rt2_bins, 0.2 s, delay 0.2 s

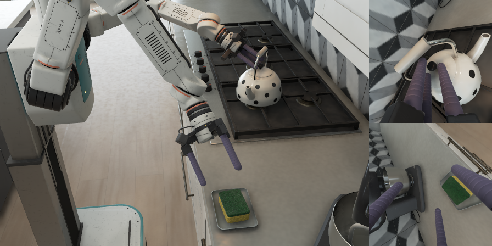R 542 -482 160, 32 -69 -65, -92 -7 -38, 116. L 771 97 182, 72 -51 -47, -69 -57 -44, 30. Camera 393 -1215 814, 5 83 -56, 100 -9 -3

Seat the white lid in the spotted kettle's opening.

0 128 128 128 128 128 128 0 109 142 140 128 128 128 159
